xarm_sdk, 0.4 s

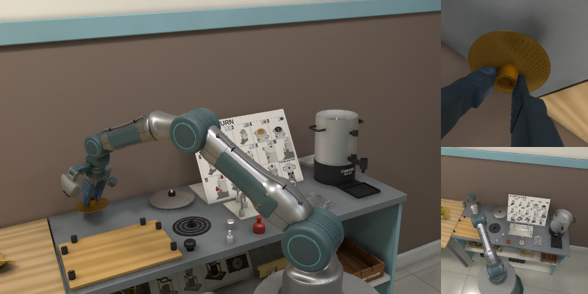R 699 462 891, 37 24 -89, -54 84 0, 27. Base. Camera -759 573 1550, 87 -37 -33, -40 -91 -4
arm.set_servo_cartesian([699.3, 462.1, 890.8, 180.0, 26.5, -147.1])
arm.set_gripper_position(252)
base.move(0.0, 0.0, 0.0)

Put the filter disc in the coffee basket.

arm.set_servo_cartesian([689.6, 372.7, 939.0, 180.1, 26.2, -153.6])
arm.set_gripper_position(9)
base.move(0.2, 0.0, 0.0)
